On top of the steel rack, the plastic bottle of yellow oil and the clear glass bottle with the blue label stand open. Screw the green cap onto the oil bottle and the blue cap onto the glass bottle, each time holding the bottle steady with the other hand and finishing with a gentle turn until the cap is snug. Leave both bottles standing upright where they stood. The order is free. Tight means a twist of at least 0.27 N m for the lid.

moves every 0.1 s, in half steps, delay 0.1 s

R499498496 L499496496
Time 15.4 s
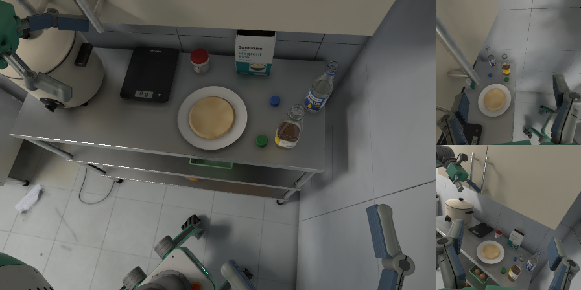C569 R514562252467507594594492533116e519494145 L446572313585552500507488401116e320572320

R499500496 L499500496
R499506496e501508504 L499506496e500508500
R501514496e500518502 L499514496e500516500
R501522496e500528502 L502520498e500524500
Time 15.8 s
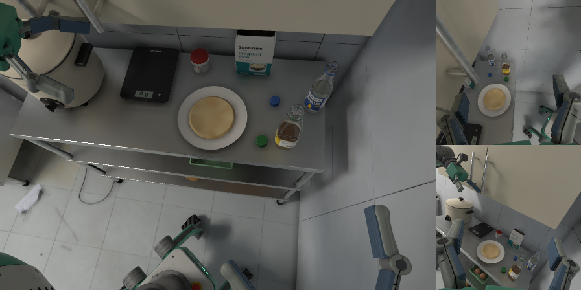C569 R514563252467507594594492533116e519495146 L446573312585552500507488401116e320572320

R500528498e500534502 L502528498e502532502
R500536498e503540504 L499536496e500540500
R499544496e505542507 L499544496e498546500
R499548496e506542511 L499546496e498546500
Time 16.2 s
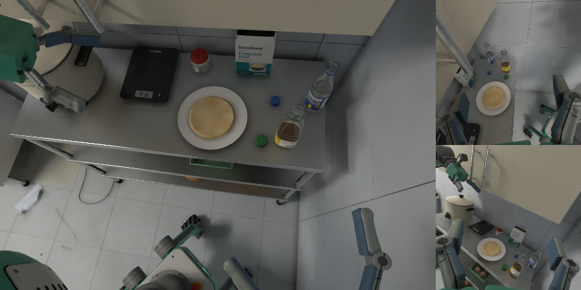C569 R514571252467507594594492533116e519502146 L446581312585552500507488401116e320579320

R499546496e505542509 L499544496e500544500
R501538496e503540504 L500536498e500542500
R501532496e498538500 L499534496e500538500
R499534496e498540502 L499534496e500538500
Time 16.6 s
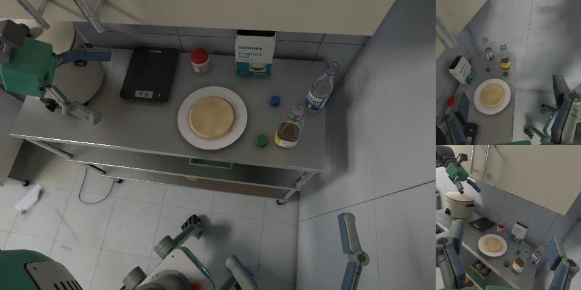C569 R514581252467507594594492533116e520511147 L446591313585552500507488401116e320589320

R499538496e501542504 L499536496e500538500
R500536498e500540502 L502538498e500538500
R500538498e501540504 L502538498e500540500
R499538496e500540502 L499536496e500540500
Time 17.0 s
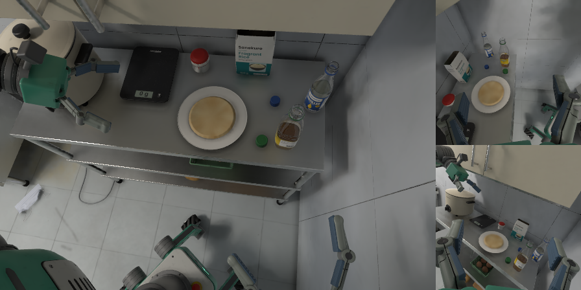C569 R514590252467507594594492533116e520520147 L446600313585552500507488401116e320598320

R499536496e500540500 L499534496e500540500
R499538496e500540502 L499538496e500540500
R501538496e501542504 L499538496e500540500
R502536498e500540502 L500534498e500540500
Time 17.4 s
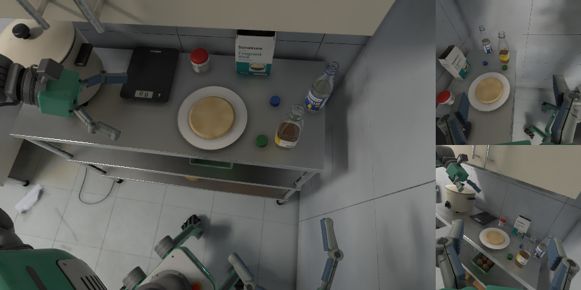C569 R514599252467507594594492533116e520529147 L446609312585552500508488401116e320607320

R500534498e500540500 L500534498e500538500
R499538496e501540504 L499538496e500540500
R499538496e501540504 L501538496e500540500
R499538496e501540504 L502538498e500540500
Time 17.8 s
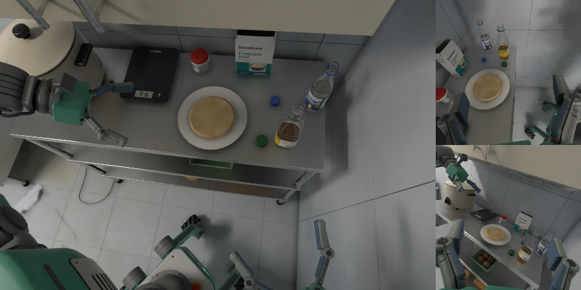C569 R514607252467507594594492533116e520538147 L446617312585552500507488401116e320616320

R499536496e500540502 L500536498e500540500
R499538496e501540504 L499534496e500540500
R500534498e500540502 L499534496e500538500
R502534498e500540500 L499534496e500538500
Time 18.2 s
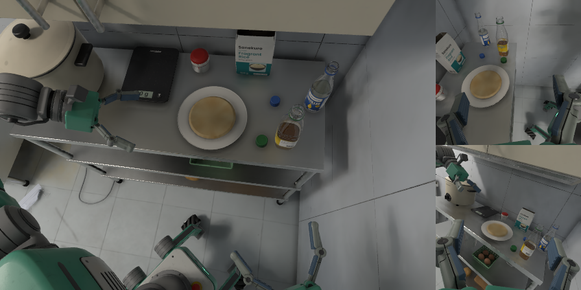C569 R514616252467507594594492533116e520546147 L446626312585552500508488401116e320624320

R501536496e500540502 L500536498e500540500
R499540496e501540504 L500538498e500540500
R500538498e501540504 L500536498e500540500
R500536498e500540502 L499536496e500538500
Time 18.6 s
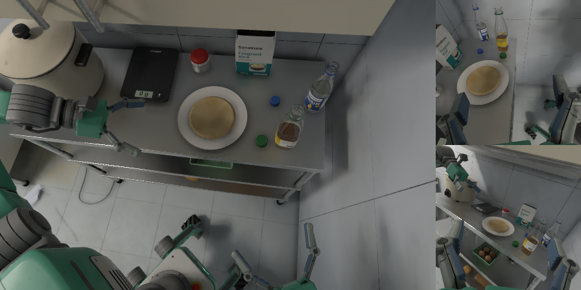C569 R514625252467507594594492533116e520555147 L446635313585552500507488401116e320633320

R499536496e500540502 L501536496e500538500
R499536496e500540500 L502534498e500538500
R502530498e495540497 L500530498e502536500
R500522498e493536493 L499522496e502530500
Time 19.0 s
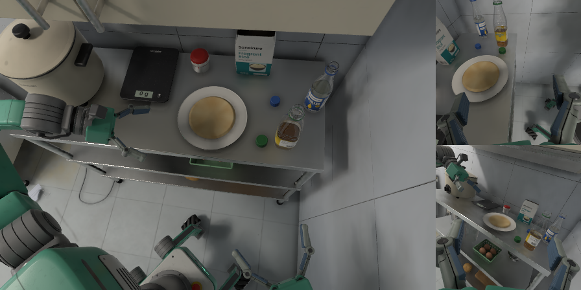C569 R514633252467507594594492533116e520564147 L446643312585552500507488401116e320641320

R499514496e495524497 L499514496e502520500
R499506496e500510502 L500506498
hold
hold
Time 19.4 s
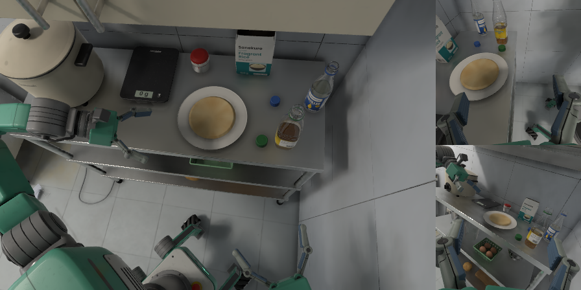C569 R514636252467507594594492533116e519569145 L446646312585552500508488401116e320646320

hold
R502500500 L503498495
R507506509500496500500 L517494493501496506500
R511510521500490500500 L537490491502494514491e534406511
R521518533500486500500 L565490486503490520500e568376520
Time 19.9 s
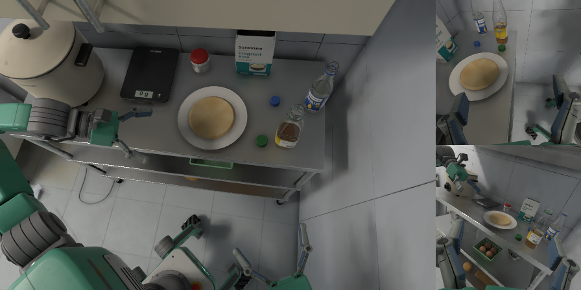C569 R514637253466507594594492534116e520569147 L447646312584554501509488401116e322642320

R526522543500486500500 L585496486501488522473e599374526
R527524549500486500500 L596510492503490520500e614386520
R526524553500488500500 L595520498504492516482
R526522555498490498500 L592528505506492511500
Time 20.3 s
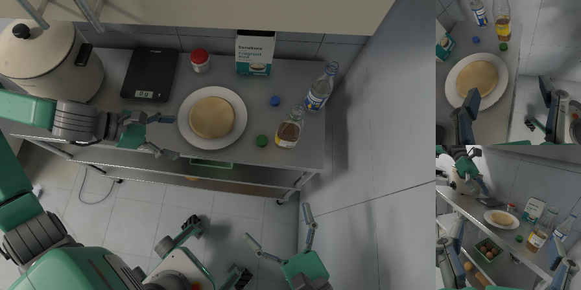C569 R519641262456507590589492544116e529575158 L464646310574566508518492402089e341615324

R526520555498492498500 L589536511505492509489
R528520554498496498500 L587540513505492509500
R528520554498498498500 L587542513503494508496
R528518552498500498500 L587542513503494506500
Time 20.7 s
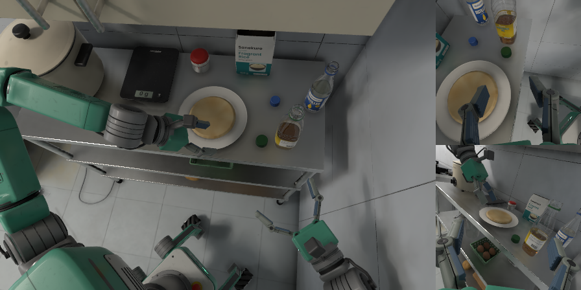C569 R526647275451510587586492550116e534581171 L484654312567572514524497403066e367601325

R526518553498502498500 L585542516503494506500
R525516549498502498500 L575538515503494506500
R521512543498502498500 L563532515503494504500
R515506530498504498500 L546522511
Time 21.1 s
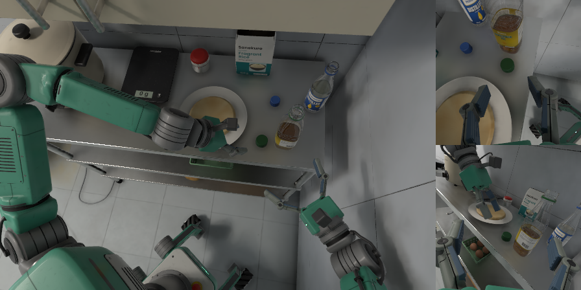C569 R532651287451512586586492550116e536586182 L503664315563576517528499404062e390599324

R509504521 L532514509500496500500
L513504506
R500498502 L503498504
hold
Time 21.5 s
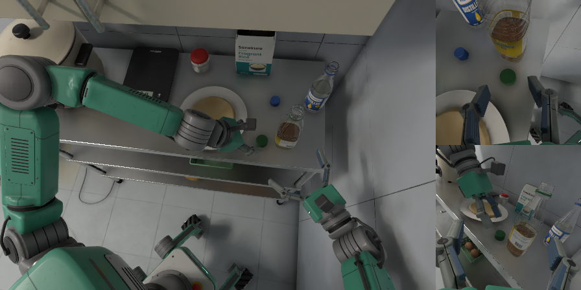C569 R534653293452513587587492549116e536589187 L511669317561577519530500405062e399600323

R500496498
L498498498
hold
R499496496
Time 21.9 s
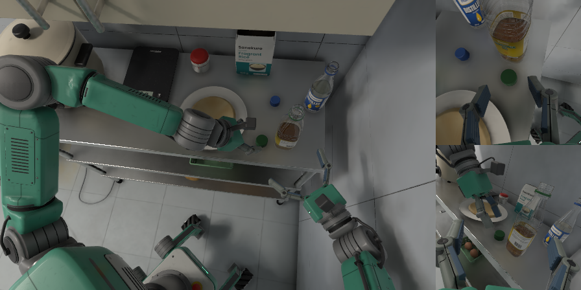C569 R534653293452513587587492549116e536589187 L511669317561577519530500405062e399600323

R499494496
hold
hold
R498498498
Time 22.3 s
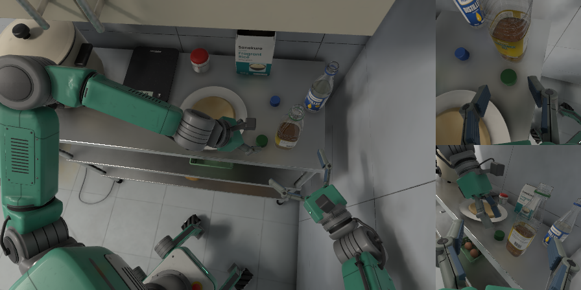C569 R534653292452513587587492549116e536588186 L511669317561577519530500405062e399600323

hold
L504504501
L515518504500498500500
L525532506
L529540508
L527536508502498500500
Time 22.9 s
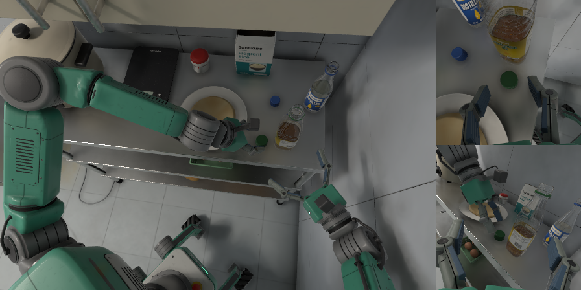C569 R534653292452513587587492549116e536588186 L514673318561577520531500405062e403602323

L521526505
L512514502500500500500
L504504501
hold
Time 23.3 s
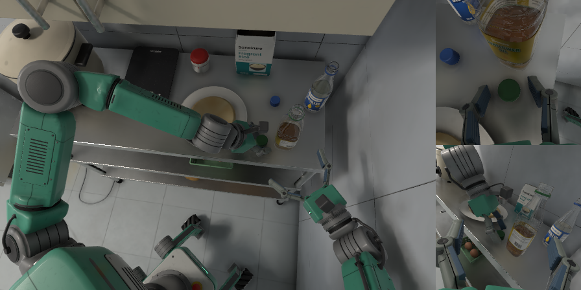C569 R534653292452513587587492549116e536588186 L519679320561577521532500405062e409605323

hold
L497498496500500500460
L498498498500500500460
L500496498500500500460
L500496498
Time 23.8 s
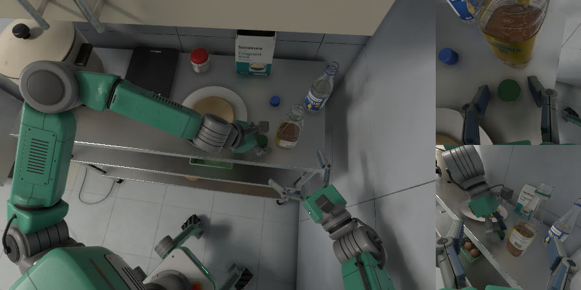C569 R534653292452513587587492549116e536588186 L519680320561577520532500405062e409605323

hold
L498498498500500500460
L498498498500500500490
L498498498500500500490
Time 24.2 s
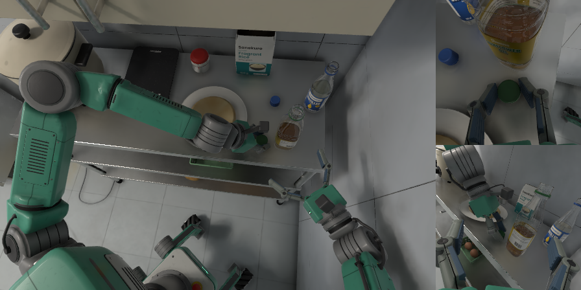C569 R534653292452513587587492549116e536588186 L519680320561577520532500405036e409605323

L498498498500500500490
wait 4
R503502504498504500493 L493480495
R508510511496506501482 L486462488
R511516519496510501500 L480444473502498500500
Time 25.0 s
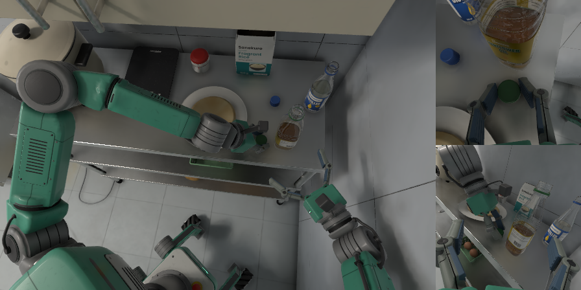C569 R535654293454514588588493547116e536588187 L518677319561577520532500405036e408605323

R514522524494512503477 L477436457502496500500
R516526526495514505500 L478436445500496500500
R516526526495514505497 L479442438500496500500
R514524524496512503500 L481450440500496500500
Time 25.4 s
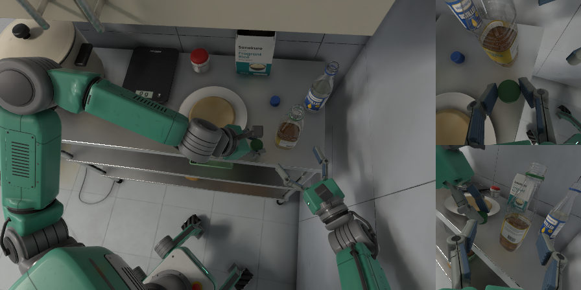C569 R538659299461516591592497540089e536591191 L514665310560577522534500406036e403597319

R511520519496510503500 L484460446500496500500
R510516515498508502500 L490472457
R505510509498506502500 L492480471500498500500
R503504504 L496488484
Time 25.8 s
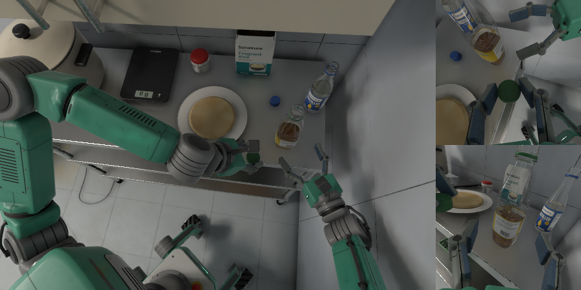C569 R541664303467518593594500534088e537595195 L511657299560576524536501407036e402590314

R500498500500502500500
hold
hold
hold
R498496498
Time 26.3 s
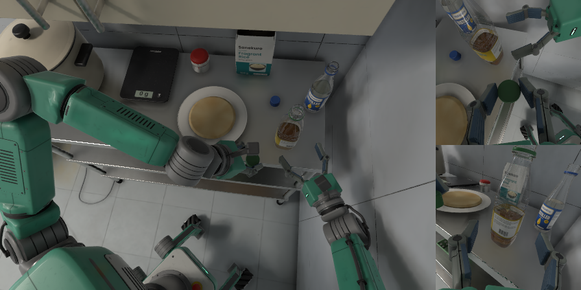C569 R541664303468518593595500532088e536595196 L510657298560576524537500407036e402589313

L498496498
R496496499 L497494496
hold
hold
hold
